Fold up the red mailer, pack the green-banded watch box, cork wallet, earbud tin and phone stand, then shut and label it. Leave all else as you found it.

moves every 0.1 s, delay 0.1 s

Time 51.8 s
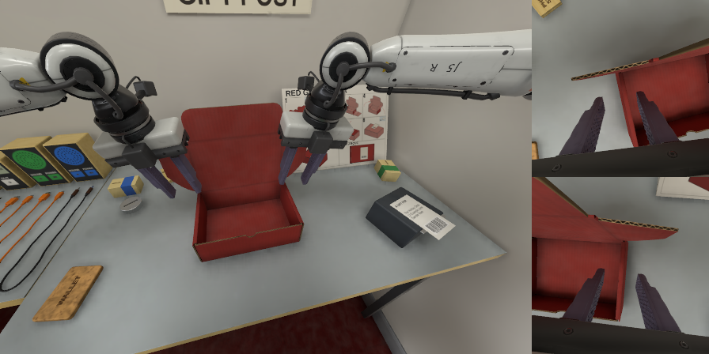C540 R519576338484598515598514514049e598509297 L454576329511598519598486514050e388519270 E491540

hold
hold
hold
hold
R512497498500499501500 L482505486498501501511
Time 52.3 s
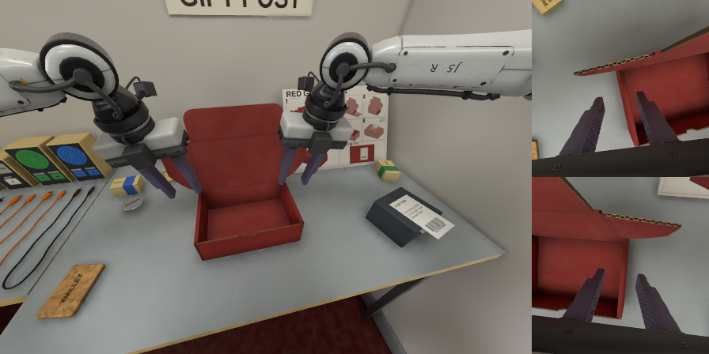C540 R519576338484597515598514514049e598509298 L454576329511597519598486514050e388519271 E491540

R524494495500499502500 L463510472496502502522
R528493493500499502500 L457512467496502503500
R529494494500499502500 L458514468496502503533
R529496495500499502500 L459516469495503503500
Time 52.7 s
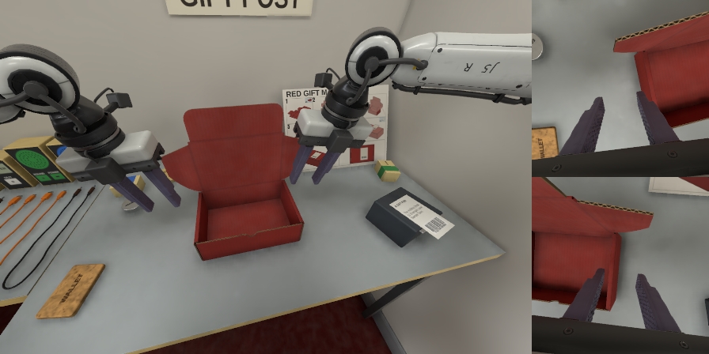C540 R527573337481597516597516516049e607511293 L441579320509598515599489512060e379522261 E491540

R529498494500498502500 L459517469495503503512e481509464
R529500494500498502500 L459518469495502503500e483510463
R529501495500499502500 L459519469496502503500
R529502495500499502500 L460520470496502503500
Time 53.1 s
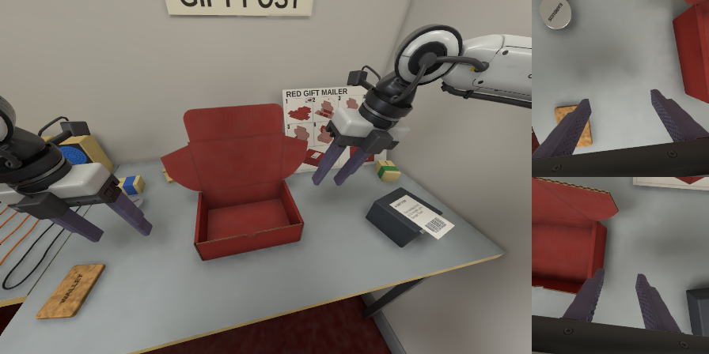C540 R538572334478596516596519518049e619517284 L425586308506599510599493509094e370528244 E491540

R528503494500499502500 L460521470495502503500
R528505494500499502500 L461522470495502503500
R526505495500499502500 L464522473496502503500
R516504497 L478514484
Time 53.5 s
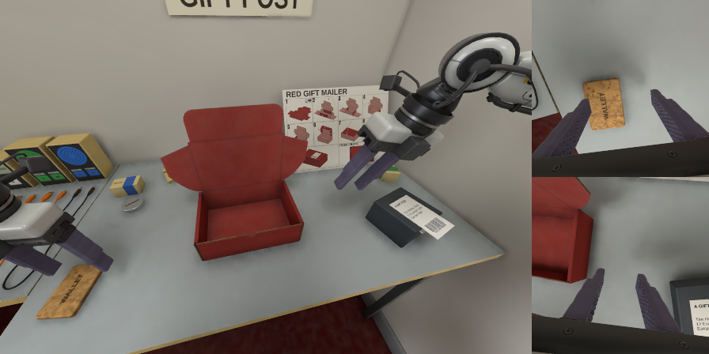C540 R553574332473595516595524520049e628524274 L405596293502600502600498506094e365535227 E491540

L493504495499500501500
hold
R500500500
hold
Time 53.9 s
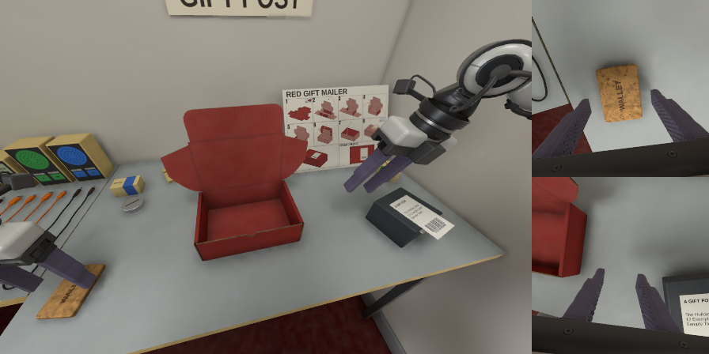C540 R557575331472595515595524520049e630526270 L399600288500600500600500505094e365537221 E491540

L500500500
L499506500500501500500
L499517500
L499521500500501500500
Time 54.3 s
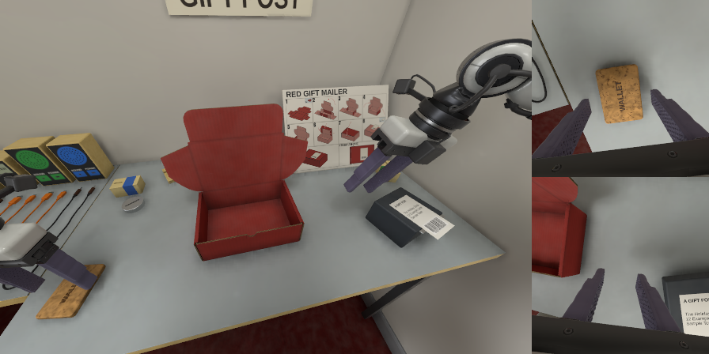C540 R557575331472595515595524520049e630526271 L399602288500600500600500504094e364537222 E491540

L500516500
L500509500
hold
L500501499
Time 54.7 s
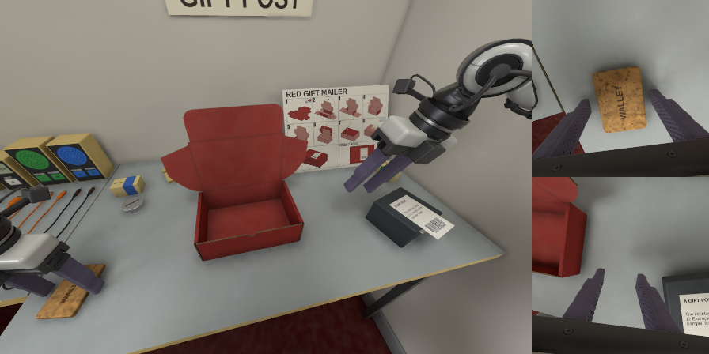C540 R557575331472595515595524520049e630526271 L399608288500600500600500503094e364538222 E491540

L500500500500500500494
L500500500
hold
hold
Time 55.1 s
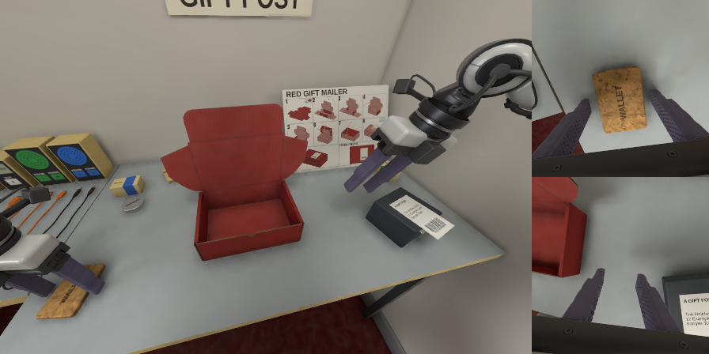C540 R557575331472595515595524520049e630526271 L399608288500600500600500503094e364538221 E491540

L500500500500500500494
hold
L500500500500500500494
hold
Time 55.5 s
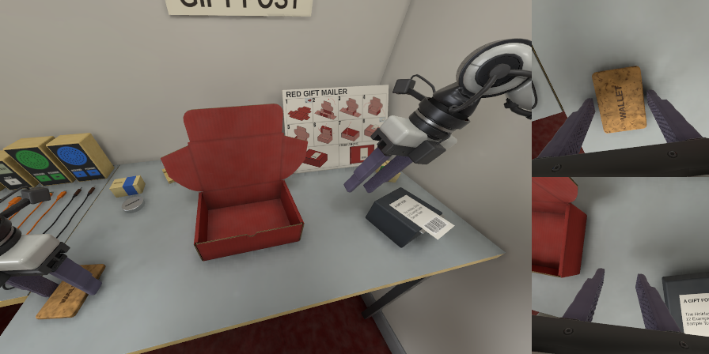C540 R557575331472595515595524520049e630526271 L399608288500600500600500503076e364538221 E491540

L500500500500500500494
hold
L500500500500500500494
hold
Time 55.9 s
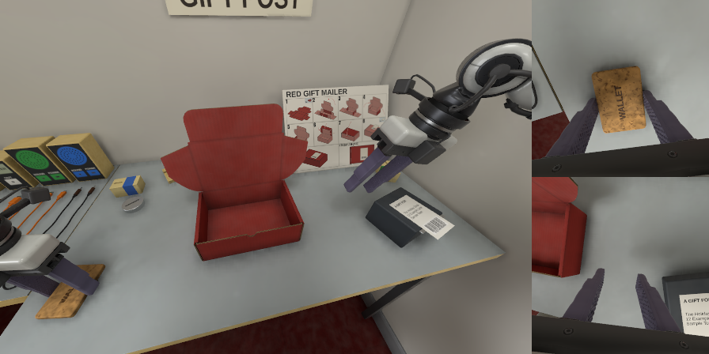C540 R557575331472595515595524520049e630526271 L399608288500600500600500503070e364538221 E491540

L500498500
L500488500
L500476500
L500463500
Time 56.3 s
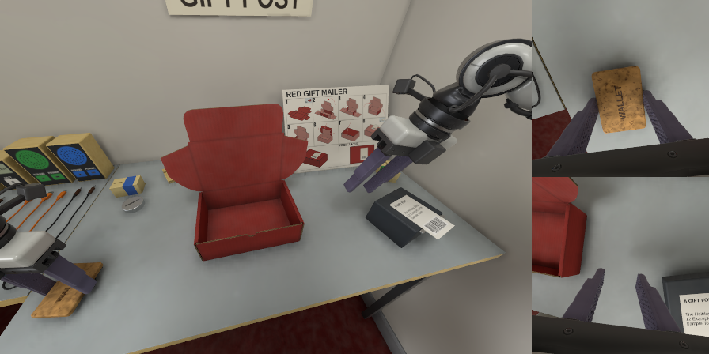C540 R557575331472595515595524520049e630526271 L399604288500600500600500503069e365538221 E491540

L500457500
L500471500
hold
L500500500
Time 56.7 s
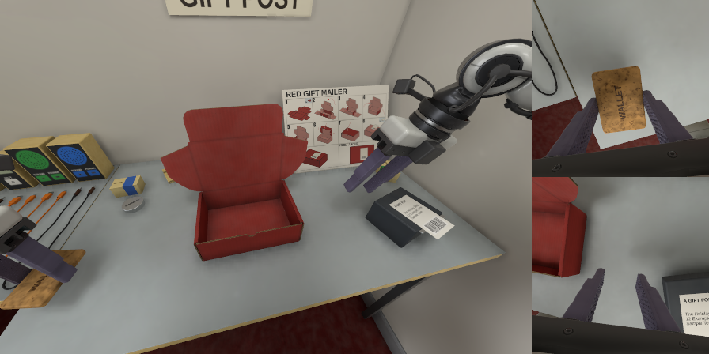C540 R557575331472595515595524520049e630526271 L399590288500600500600500503069e365536222 E491540

hold
L504499502
L521495512500499500500e503489522
L540490522500497500500e506482541
